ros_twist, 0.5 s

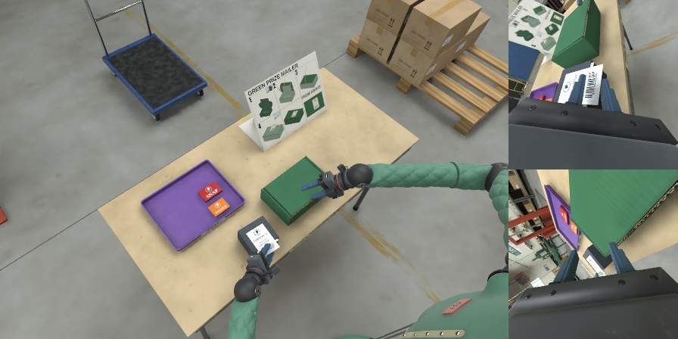R 702 -177 147, 51 59 -63, -52 -37 -77, 57. L 641 79 83, 37 -82 -43, -68 7 -73, 28. Base. Camera 335 470 1393, 39 -37 -84, -65 -76 3

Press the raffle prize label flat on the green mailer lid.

right_twist: {linear: {x: 0.000, y: 0.000, z: 0.000}, angular: {x: 0.00, y: 0.00, z: 0.00}}
right_gripper: {position: 0.057}
left_twist: {linear: {x: 0.005, y: -0.004, z: 0.032}, angular: {x: 0.01, y: 0.00, z: -0.01}}
left_gripper: {position: 0.000}
cmd_vel: {linear: {x: 0.000, y: 0.000}, angular: {z: 0.002}}
